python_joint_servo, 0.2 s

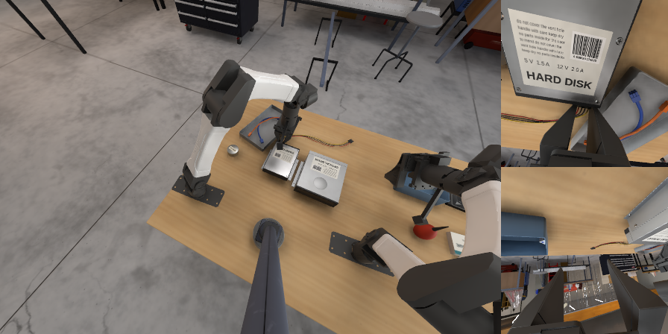R joints -25 -33 136 41 58 -37, 305 -337 122, 68 28 -68, -39 92 -1, 75. L joints 35 32 84 58 93 29, 375 64 28, 12 -1 -99, 10 99 0, 20. Camera -99 24 628, 46 17 -87, 36 -93 0
right.servo_j([-0.433, -0.579, 2.375, 0.708, 1.004, -0.647])
right.gripper.move(0.075)
left.servo_j([0.615, 0.555, 1.472, 1.009, 1.631, 0.510])
left.gripper.move(0.020)

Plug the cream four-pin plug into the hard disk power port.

left.servo_j([0.618, 0.555, 1.472, 1.009, 1.632, 0.494])
left.gripper.move(0.010)
